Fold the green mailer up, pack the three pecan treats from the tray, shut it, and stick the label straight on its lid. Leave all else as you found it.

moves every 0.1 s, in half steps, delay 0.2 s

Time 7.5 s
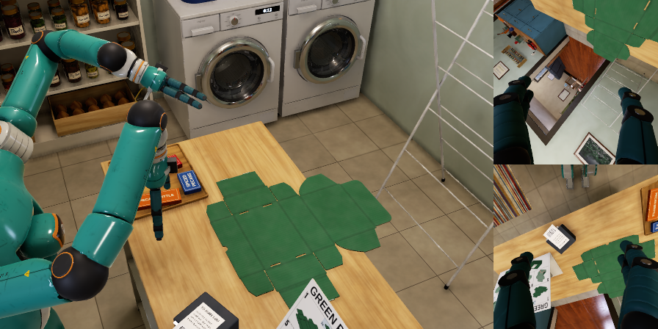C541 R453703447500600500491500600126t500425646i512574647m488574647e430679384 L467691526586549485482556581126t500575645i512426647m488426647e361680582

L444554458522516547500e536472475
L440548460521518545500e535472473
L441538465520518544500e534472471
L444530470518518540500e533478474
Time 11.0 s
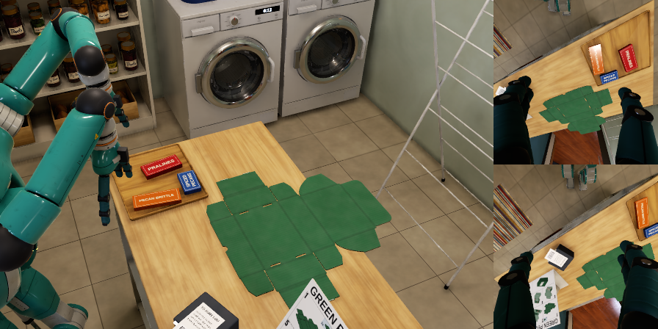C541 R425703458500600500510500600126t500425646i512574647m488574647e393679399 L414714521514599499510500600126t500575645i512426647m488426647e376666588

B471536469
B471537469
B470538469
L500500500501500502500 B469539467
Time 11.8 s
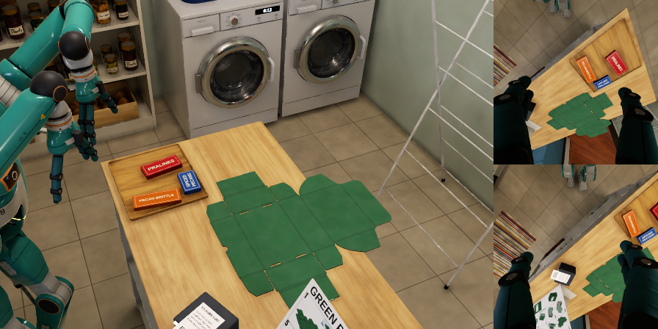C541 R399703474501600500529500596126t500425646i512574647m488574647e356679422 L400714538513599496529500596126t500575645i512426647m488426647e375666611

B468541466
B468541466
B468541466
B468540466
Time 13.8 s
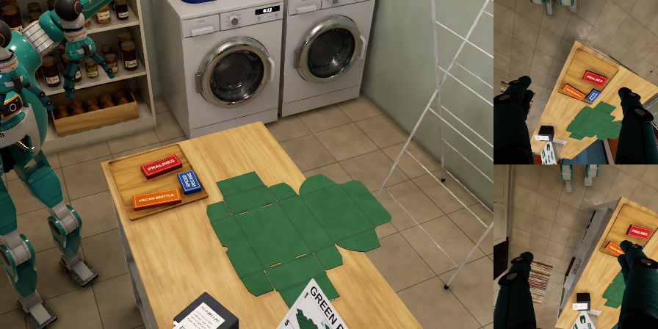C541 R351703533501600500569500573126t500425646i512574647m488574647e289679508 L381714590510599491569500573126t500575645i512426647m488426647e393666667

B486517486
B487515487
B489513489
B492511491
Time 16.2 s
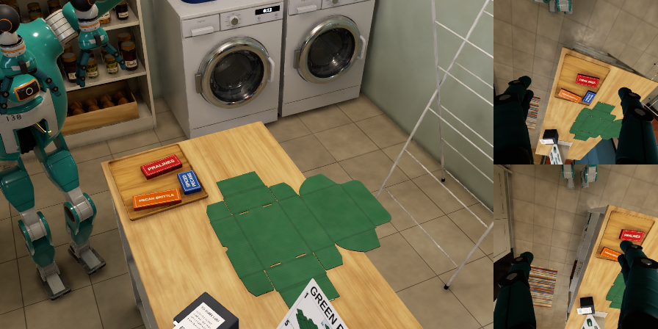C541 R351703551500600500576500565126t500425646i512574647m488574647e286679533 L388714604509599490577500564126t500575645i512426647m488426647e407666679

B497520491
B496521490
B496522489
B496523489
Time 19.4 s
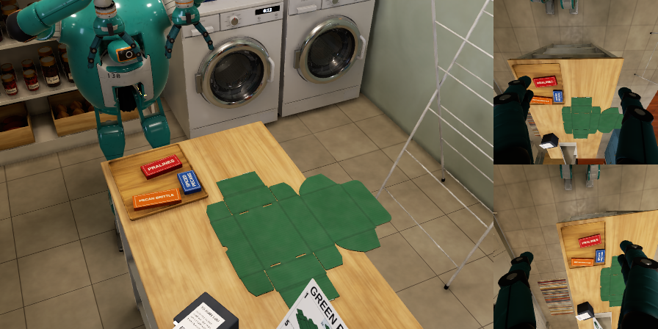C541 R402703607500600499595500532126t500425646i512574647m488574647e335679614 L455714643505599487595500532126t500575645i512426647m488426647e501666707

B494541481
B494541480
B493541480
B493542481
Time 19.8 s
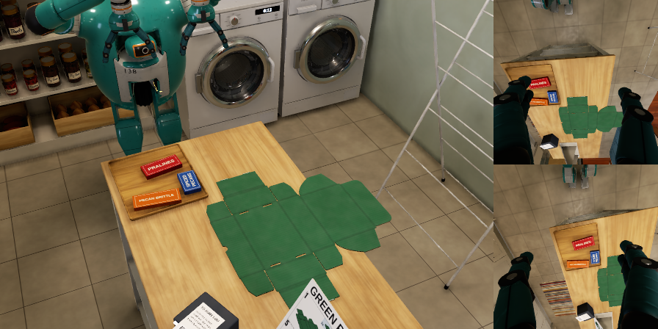C541 R411703613500600500596500528126t500425646i512574647m488574647e343679622 L466714646504599487596500527126t500575645i512426647m488426647e513666707

B494541481
B494541480
B493541480
B493541481
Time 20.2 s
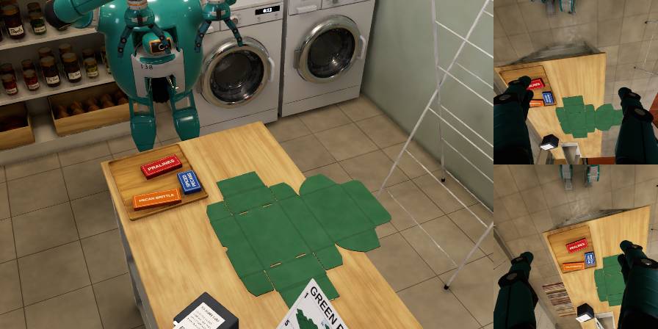C541 R421703620500600499598500522126t500425646i512574647m488574647e354679633 L478714650503599487598500521126t500575645i512426647m488426647e528666708

B494541481
B494540481
B494541481
B494540482
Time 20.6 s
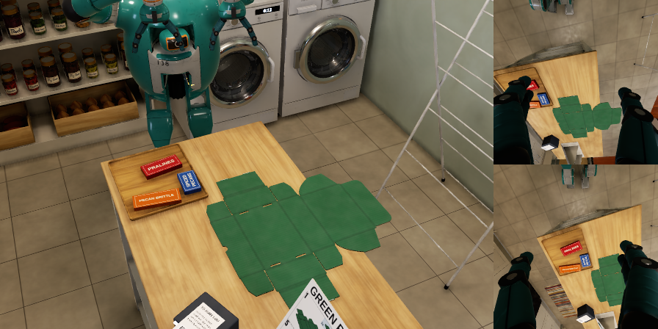C541 R432703626500600499599500516126t500425646i512574647m488574647e366679643 L490714652502599486599500516126t500575645i512426647m488426647e544666707

B494539482
B494539481
B494539481
B494539482
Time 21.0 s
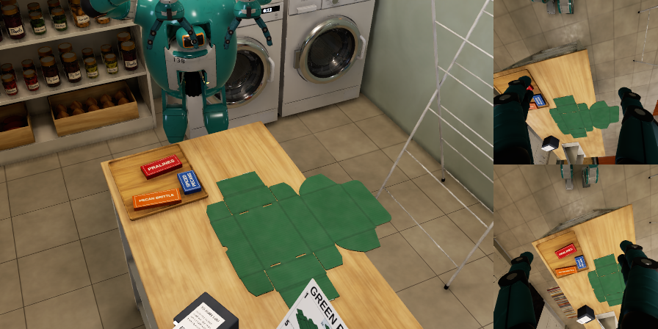C541 R443703631500600499599500510126t500425646i512574647m488574647e377679652 L502714654502599486599500510126t500575645i512426647m488426647e559666706

B494539482
B494538482
B494536483
B494536483
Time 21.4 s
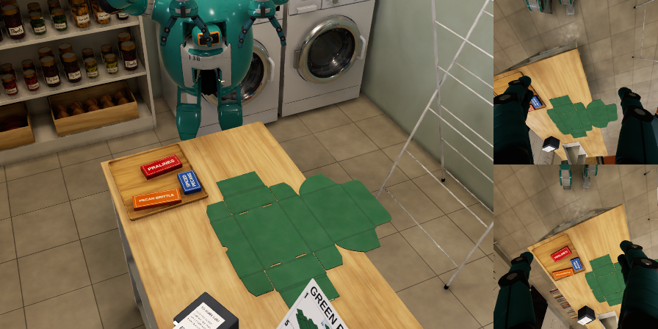C541 R453703635500600499600500505126t500425646i512574647m488574647e389679660 L514714655501599486600500504126t500575645i512426647m488426647e574666703

B494535483
B494535483
B495535484
B495534484
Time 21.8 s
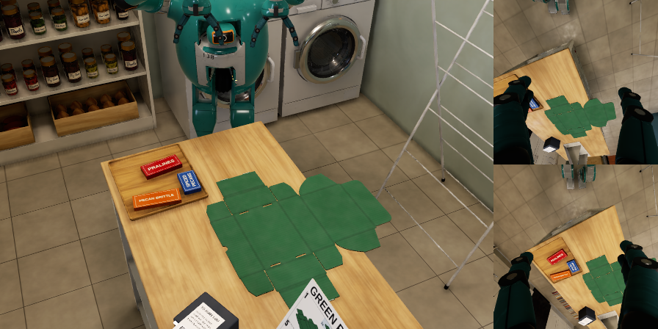C541 R463703639500600499600500499126t500425646i512574647m488574647e401679667 L525714655500599486600500499126t500575645i512426647m488426647e588666700

B495533485
B495532485
B495531485
B495531485
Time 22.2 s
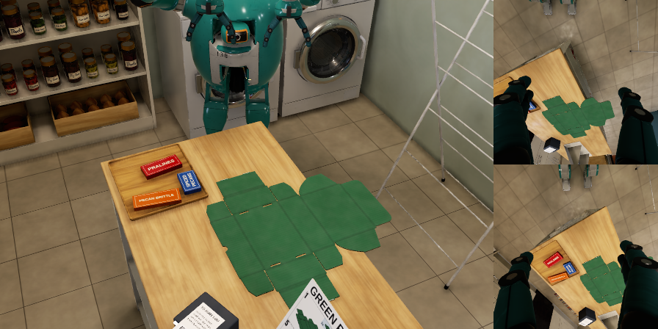C541 R473703641500600499600500495126t500425646i512574647m488574647e412679672 L535714655499599486600500494126t500575645i512426647m488426647e600666697

B495530486
B495529487
B495528487
B496527487
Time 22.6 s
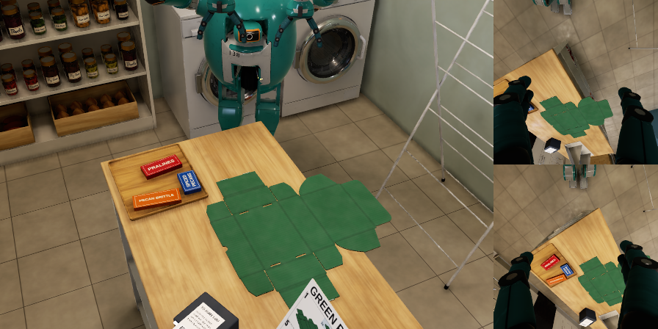C541 R482703644500600499600500490126t500425646i512574647m488574647e422679677 L545714654499599486599500490126t500575645i512426647m488426647e611666693

B496526488
B496525489
B496524489
B496523489
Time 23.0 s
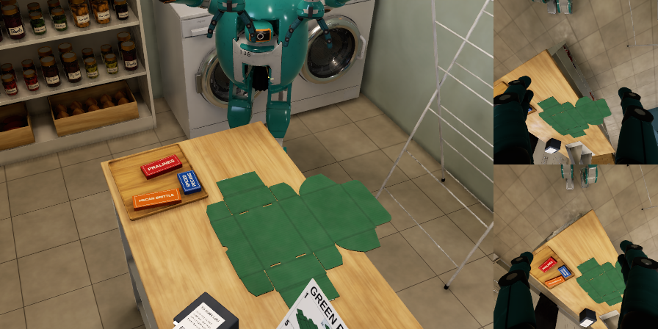C541 R489703645500600499599500486126t500425646i512574647m488574647e432679681 L553714653498599487599500486126t500575645i512426647m488426647e621666690

B496522489
B497521490
B497520491
B497519491
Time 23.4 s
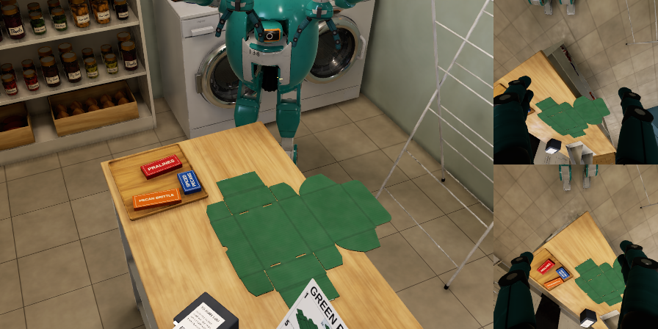C541 R496703646500600499599500483126t500425646i512574647m488574647e440679684 L560714653498599487598500483126t500575645i512426647m488426647e630666687

B497517491
B497516492
B497515493
B498514494
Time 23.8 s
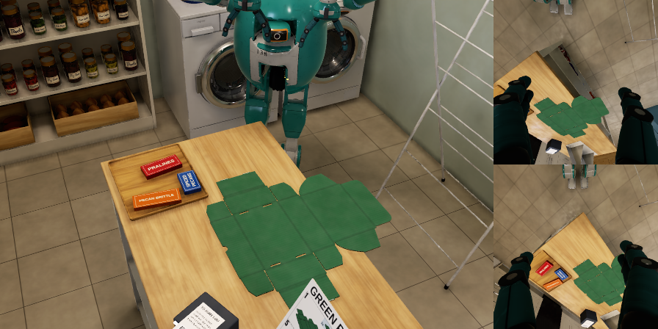C541 R501703647500600499598500480126t500425646i512574647m488574647e446679687 L565714652497599487598500480126t500575645i512426647m488426647e636666684

B498513494
B498512494
B498511495
B498509496
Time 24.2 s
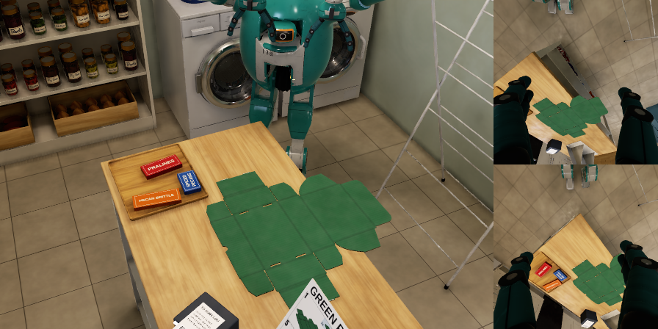C541 R506703647500600499598500478126t500425646i512574647m488574647e452679688 L569714651497599487598500478126t500575645i512426647m488426647e641666681

B499508496
B499507496
B499506497
B499504498
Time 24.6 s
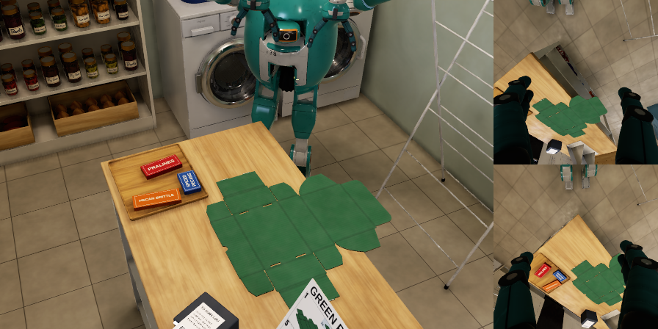C541 R508703648500600499597500477126t500425646i512574647m488574647e455679689 L572714650497599487597500477126t500575645i512426647m488426647e644666680

B500503499
hold
B500501500
B500501499
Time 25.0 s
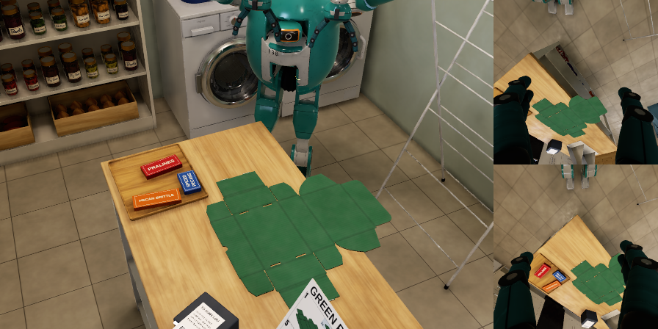C541 R509703648500600499597500477126t500425646i512574647m488574647e457679690 L573714650497599487597500476126t500575645i512426647m488426647e646666679

B500503498
B501505497
B502506496
B503508495
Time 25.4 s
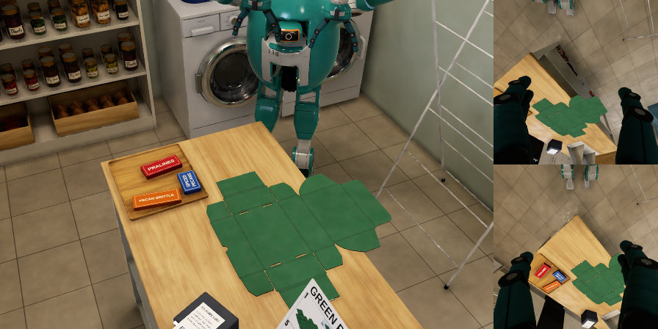C541 R509703648500600499597500476126t500425646i512574647m488574647e457679690 L573714650497599487597500476126t500575645i512426647m488426647e646666678

B504510494
B504512493
B504513492
B505514491
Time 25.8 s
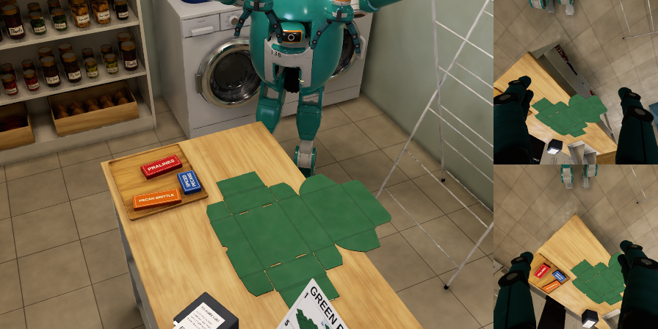C541 R511703646500600499597500474126t500425646i512574647m488574647e460679689 L575714646497599487597500474126t500575645i512426647m488426647e649666674

B506516490
B507518489
B507520487
B507521486
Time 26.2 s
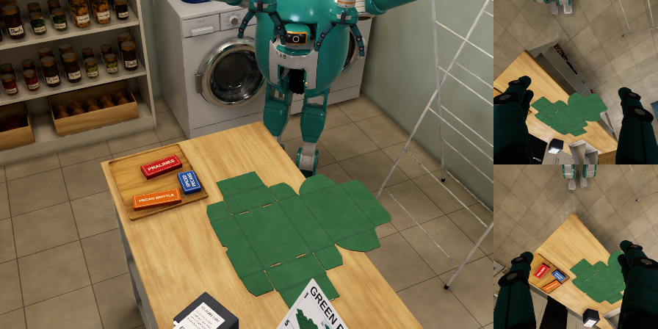C541 R514703643500600499596500471126t500425646i512574647m488574647e464679687 L578714641496599487596500471126t500575645i512426647m488426647e653666666

B508522486
B509524485
B509525484
B509527483
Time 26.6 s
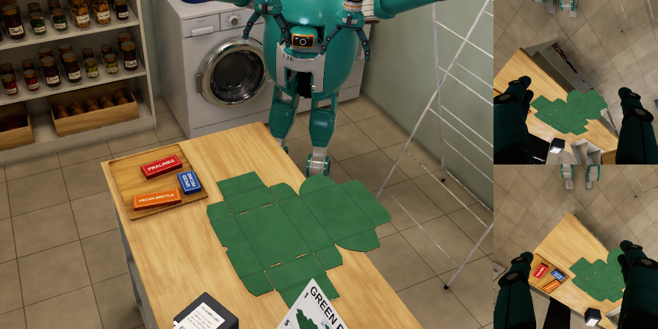C541 R518703639500600499595500468126t500425646i512574647m488574647e469679686 L582714636496599487595500468126t500575645i512426647m488426647e656666659

B510528483
B511529482
B511530481
B511531480
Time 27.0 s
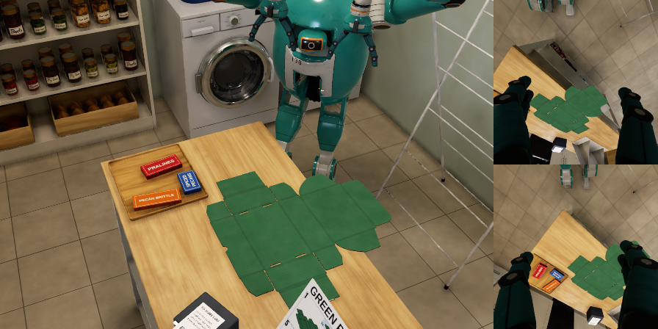C541 R523703634500600499593500463126t500425646i512574647m488574647e476679683 L586714627495599487593500463126t500575645i512426647m488426647e662666646

B512533479
B512534478
B512534478
B513535478
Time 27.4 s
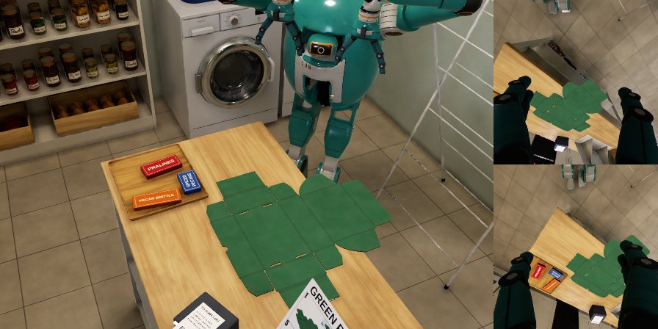C541 R528703627500600499590500457126t500425646i512574647m488574647e484679679 L591714616494599488590500457126t500575645i512426647m488426647e667666631

B513536477
B513537477
B514538476
B514538476
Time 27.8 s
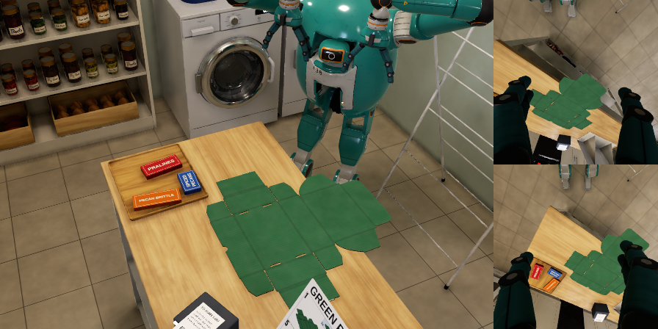C541 R533703619500600499587500451126t500425646i512574647m488574647e493679675 L595714604494599488587500451126t500575645i512426647m488426647e672666614

B514538475
B514539475
B515539475
B515539475
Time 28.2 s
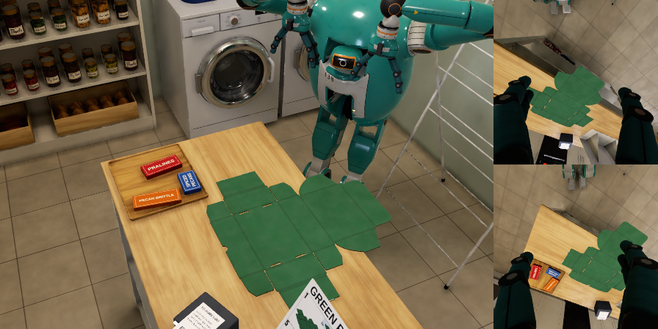C541 R538703610500600499583500445126t500425646i512574647m488574647e502679669 L599714590493599489583500444126t500575645i512426647m488426647e677666595

B515540475
B515541474
B514540474
B514540475
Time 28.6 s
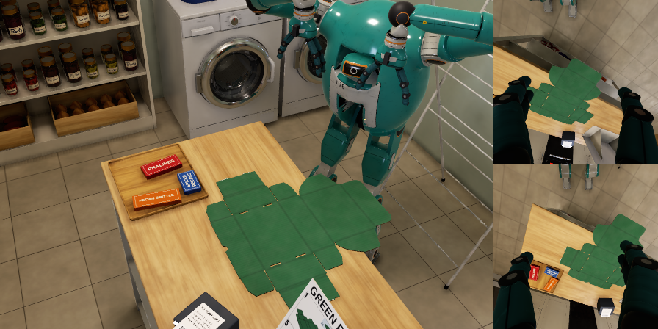C541 R542703601500600499579500438126t500425646i512574647m488574647e511679662 L601714576492599489579500438126t500575645i512426647m488426647e679666575

B515540475
B515540474
B515540474
B514540475
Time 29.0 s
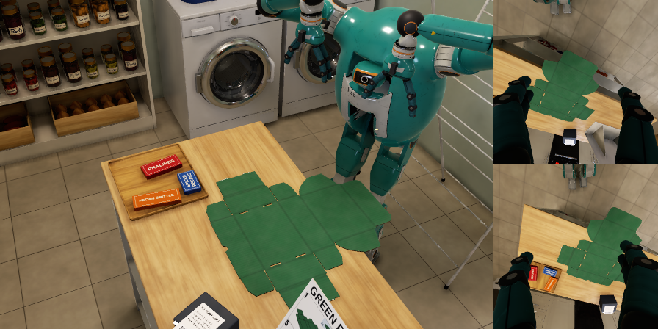C541 R546703591500600499574500432126t500425646i512574647m488574647e519679654 L603714562491599490573500432126t500575645i512426647m488426647e681666554

B514540475
B514538476
B514538476
B514538476
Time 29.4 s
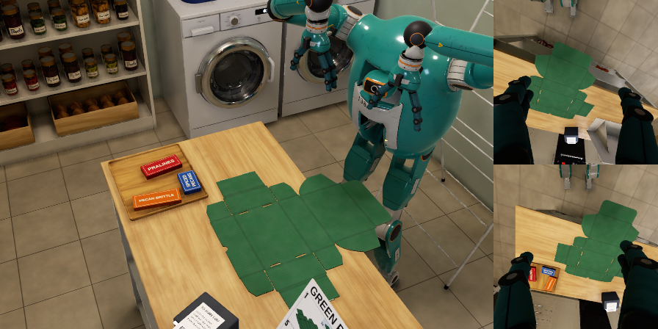C541 R549703581500600500568500427126t500425646i512574647m488574647e527679646 L604714547490599491568500427126t500575645i512426647m488426647e680666534

B514537476
B513536477
B513535478
B513535478
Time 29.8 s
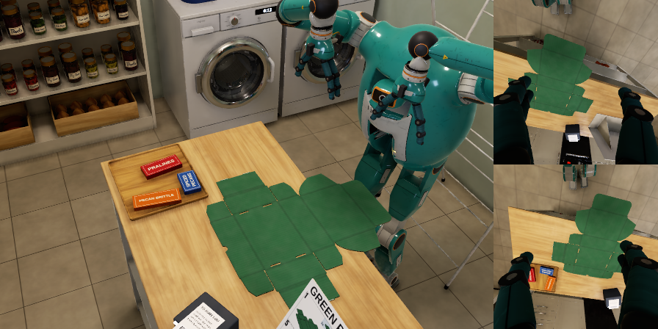C541 R551703571500600500563500422126t500425646i512574647m488574647e534679637 L603714533490599491562500422126t500575645i512426647m488426647e678666514

B512534478
B512533479
B511532480
B511530481
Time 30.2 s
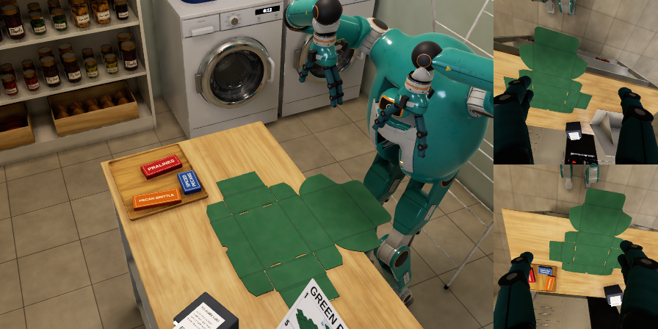C541 R552703562500600500557500418126t500425646i512574647m488574647e540679629 L601714521489599492557500418126t500575645i512426647m488426647e675666497

B510529482
B510528482
B510527483
B510526484
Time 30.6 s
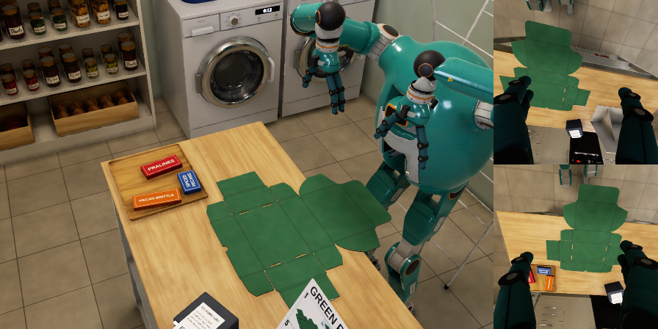C541 R553703554500600500552500415126t500425646i512574647m488574647e545679622 L600714511489599493552500415126t500575645i512426647m488426647e672666482

B509524484
B508522485
B507521487
B507520488
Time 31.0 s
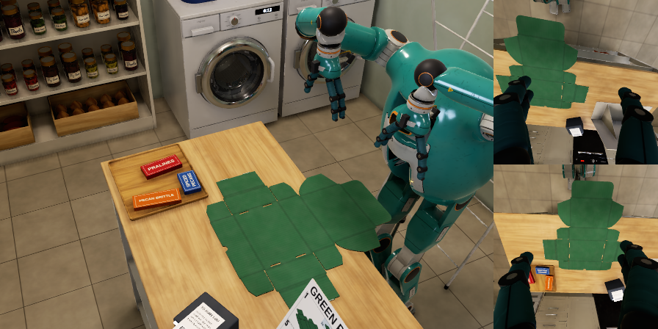C541 R553703547500600500548500412126t500425646i512574647m488574647e548679615 L597714501488599493548500412126t500575645i512426647m488426647e668666469

B506519488
B506517489
B505515491
B505513492
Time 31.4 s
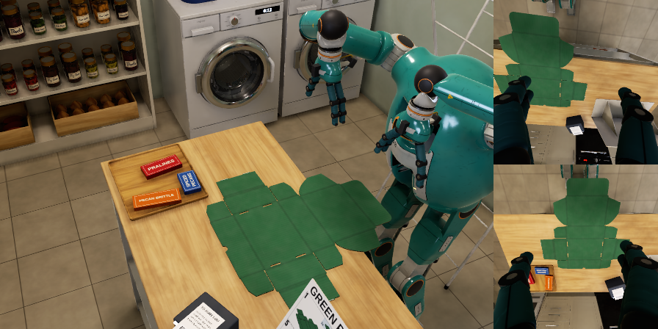C541 R553703542500600500545500411126t500425646i512574647m488574647e551679610 L596714495488599494545500410126t500575645i512426647m488426647e665666459

B504511493
B503510494
B503508495
B502506496
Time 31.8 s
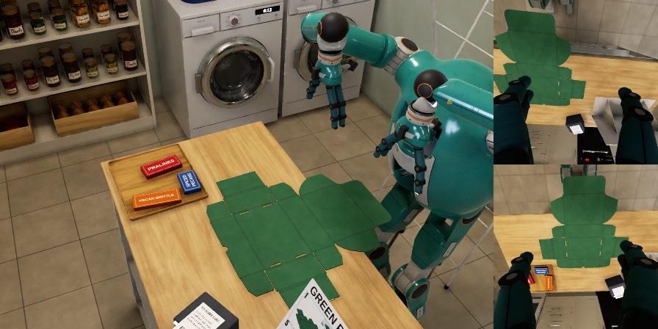C541 R552703539500600500543500410126t500425646i512574647m488574647e552679607 L594714491488599494542500409126t500575645i512426647m488426647e663666453

B502505497
B501503498
hold
hold
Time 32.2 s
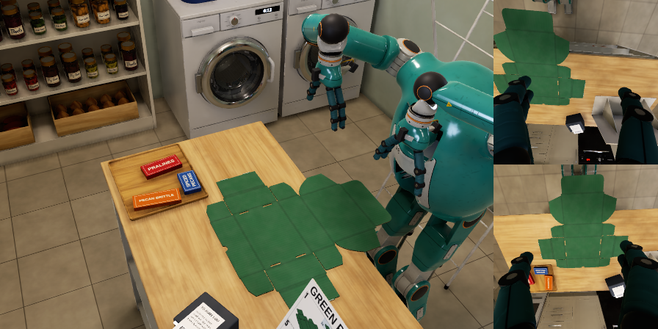C541 R552703537500600500542500409126t500425646i512574647m488574647e553679605 L593714488488599494541500409126t500575645i512426647m488426647e661666449

hold
hold
hold
hold
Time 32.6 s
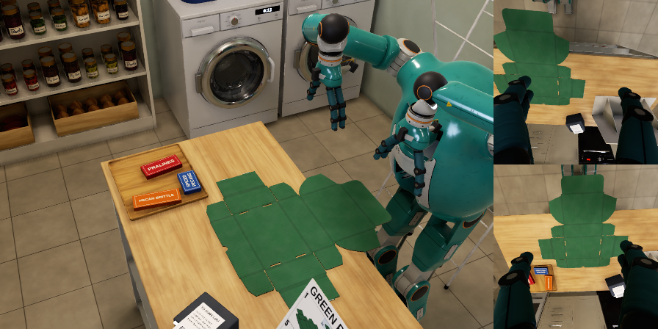C541 R552703538500600500542500409126t500425646i512574647m488574647e553679605 L594714489488599494541500409126t500575645i512426647m488426647e661666449

Lt500504498i500496498m500496498
Lt500513492i500487493m500487493
Lt500521485i500478487m500478487
Lt500523483i500477485m500477485
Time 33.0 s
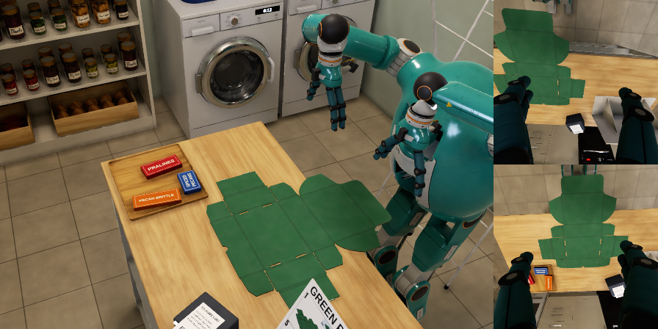C541 R552703538500600500542500409126t500425646i512574647m488574647e553679605 L594714489488599494541500409126t500577644i512424646m488424646e661666449

Lt500515487i500483488m500483488
hold
hold
hold
